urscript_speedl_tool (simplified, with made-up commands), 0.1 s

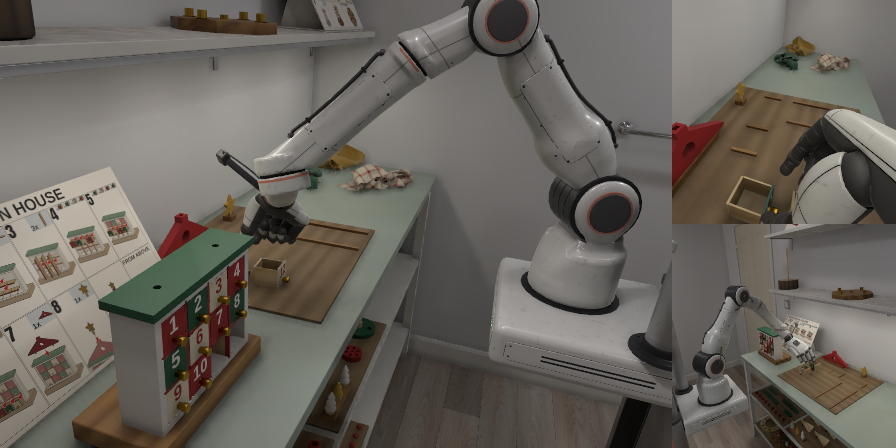R -155 474 1011, -43 89 17, 35 0 94, 33, tips 21 29 177, 21 105 178, 9 61 105, -14 57 93, -30 55 85. Base. Camera 1427, 3 38 92, 100 -7 0

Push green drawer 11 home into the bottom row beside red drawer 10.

speedl(in_tool([-0.026, -0.002, 0.055, 0.00, 0.00, 0.00]), a=5)
rq_move(194)
set_thumb([0.000, 0.000, 0.000])
set_index([0.000, 0.000, 0.000])
set_middle([0.000, 0.000, 0.000])
set_ring([0.000, 0.000, 0.000])
set_little([0.000, 0.000, 0.000])
set_base([0.000, 0.000, 0.00])
